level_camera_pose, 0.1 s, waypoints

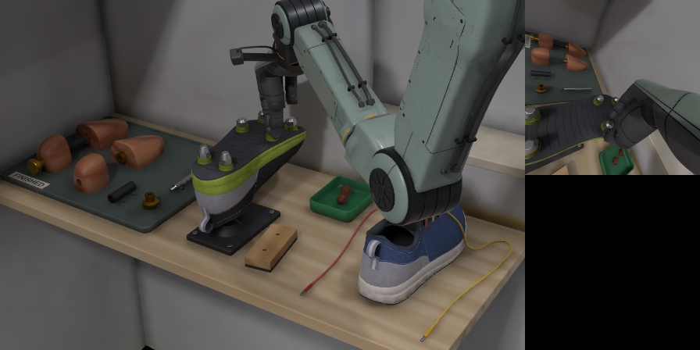R -9 670 1387, -3 100 -1, -17 0 98, 12, tips 18 34 148, 21 78 150, 9 53 83, -13 49 75. Camera 1647, -2 49 87, 100 4 0
R498667597497600499483500598012t500500500i500500500m500500500r500500500

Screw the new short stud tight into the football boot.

R498667597504600503434500575013i500501500m500500504r500499505
